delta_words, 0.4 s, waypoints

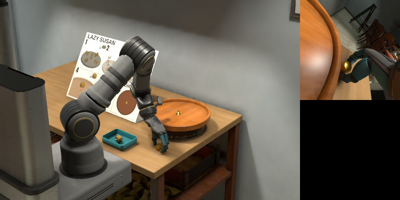R 20 903 1570, 0 100 0, 51 0 -86, 42, tips 13 12 104, 20 67 105, 6 66 105. Base. Camera 917, -1 42 91, 100 1 0

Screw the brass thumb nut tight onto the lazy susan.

R down 1 tipaway 0 close 10t500506500i500495500m500495500 B500500500
